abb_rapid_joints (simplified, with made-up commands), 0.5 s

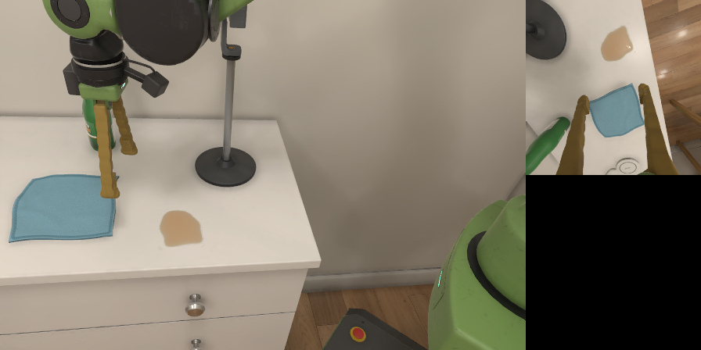R joints -29 27 127 0 89 -9, 653 340 102, 0 0 -100, -62 79 0, 96. Torso joints 169. Camera 221 599 491, 41 -66 -63, -80 -60 10
MoveAbsJ [-29.3,26.7,126.7,-0.4,89.3,-8.7], v10, fine, tool0;
g_MoveTo 96.0;
Set_torso [169.0];

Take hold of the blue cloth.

MoveAbsJ [-29.0,34.6,129.5,-0.4,89.1,-19.8], v150, fine, tool0;
